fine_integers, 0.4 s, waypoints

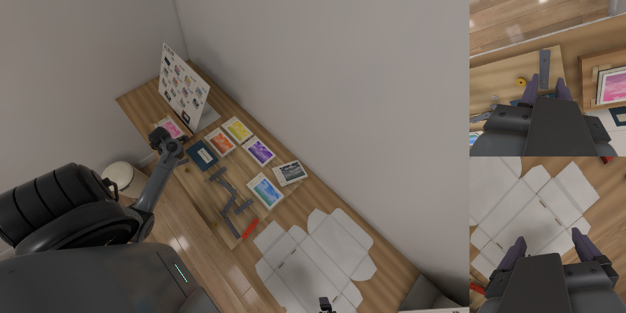R 251 -356 131, 27 -20 -94, -56 -83 2, 94. L 222 502 62, 0 1 -100, 46 89 1, 36. Base. Head 47 66. Camera 200 43 867, 28 30 -91, 73 -68 0
25103,-35615,13149,28544,-8781,4835,9400,22213,50167,6203,-7462,-30513,-124,3623,0,0,0,8189,11516

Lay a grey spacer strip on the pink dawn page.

25154,-35595,13149,28546,-8781,4842,9400,21946,49442,5915,-5442,-30919,-70,3623,0,6,-3,8179,11517
